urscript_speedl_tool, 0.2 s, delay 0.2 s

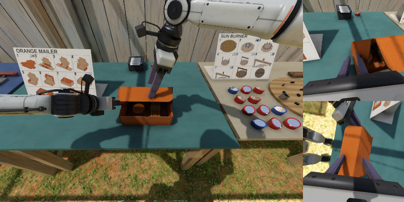R 0 302 347, -26 97 -1, -3 0 100, 72. L -168 419 366, 26 72 65, 97 -21 -16, 24. Base. Head 0 48. Camera 512, 0 74 67, 100 0 0

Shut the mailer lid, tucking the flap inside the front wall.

speedl(in_tool([-0.020, 0.043, 0.089, 0.16, 0.01, 0.22]), a=5) # right
rq_move(111) # right
speedl(in_tool([0.000, 0.000, 0.000, 0.00, 0.00, 0.00]), a=5) # left
rq_move(206) # left
set_base([0.000, 0.000, 0.00])
set_head([0.00, 0.00])
